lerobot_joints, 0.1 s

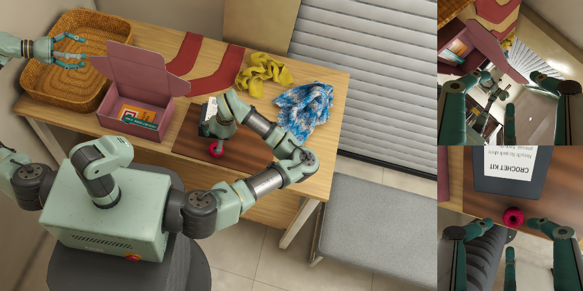R joints 66 50 -61 123 -138 122 -42, 414 -213 913, 2 13 -99, -37 -92 -13, 66, tips 0 -41 147, 36 21 146, -36 20 146. L joints 67 64 -57 80 -57 75 -23, 570 293 1084, 32 -90 -29, 91 21 36, 77, tips 0 47 146, 40 -23 147, -40 -23 147. Torso joints 343. Base. Camera -284 -287 2128, 49 5 -87, 16 -99 4
{"right_j1.pos": 65.8, "right_j2.pos": 50.4, "right_j3.pos": -61.3, "right_j4.pos": 123.0, "right_j5.pos": -138.1, "right_j6.pos": 122.1, "right_j7.pos": -42.4, "right_grip.pos": 47, "right_thumb_x.pos": 0.0, "right_thumb_y.pos": -41.3, "right_thumb_z.pos": 146.5, "right_index_x.pos": 35.7, "right_index_y.pos": 21.0, "right_index_z.pos": 146.3, "right_middle_x.pos": -35.5, "right_middle_y.pos": 20.4, "right_middle_z.pos": 146.4, "left_j1.pos": 67.5, "left_j2.pos": 64.0, "left_j3.pos": -57.5, "left_j4.pos": 79.8, "left_j5.pos": -57.0, "left_j6.pos": 74.7, "left_j7.pos": -22.8, "left_grip.pos": 54, "left_thumb_x.pos": 0.0, "left_thumb_y.pos": 46.5, "left_thumb_z.pos": 146.5, "left_index_x.pos": 40.1, "left_index_y.pos": -22.8, "left_index_z.pos": 146.5, "left_middle_x.pos": -40.2, "left_middle_y.pos": -23.0, "left_middle_z.pos": 146.5, "t1.pos": 342.7, "forward.pos": 0.0, "left.pos": 0.0, "turn_left.pos": 0.0}

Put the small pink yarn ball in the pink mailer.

{"right_j1.pos": 61.6, "right_j2.pos": 50.9, "right_j3.pos": -61.9, "right_j4.pos": 122.6, "right_j5.pos": -140.2, "right_j6.pos": 118.6, "right_j7.pos": -41.6, "right_grip.pos": 47, "right_thumb_x.pos": 0.0, "right_thumb_y.pos": -40.7, "right_thumb_z.pos": 146.5, "right_index_x.pos": 35.9, "right_index_y.pos": 21.3, "right_index_z.pos": 146.3, "right_middle_x.pos": -35.0, "right_middle_y.pos": 20.6, "right_middle_z.pos": 146.4, "left_j1.pos": 67.5, "left_j2.pos": 64.0, "left_j3.pos": -57.5, "left_j4.pos": 79.7, "left_j5.pos": -57.0, "left_j6.pos": 74.8, "left_j7.pos": -22.8, "left_grip.pos": 54, "left_thumb_x.pos": 0.0, "left_thumb_y.pos": 46.3, "left_thumb_z.pos": 146.9, "left_index_x.pos": 40.4, "left_index_y.pos": -23.1, "left_index_z.pos": 146.6, "left_middle_x.pos": -40.4, "left_middle_y.pos": -23.2, "left_middle_z.pos": 146.6, "t1.pos": 342.6, "forward.pos": 0.0, "left.pos": -0.1, "turn_left.pos": 0.0}
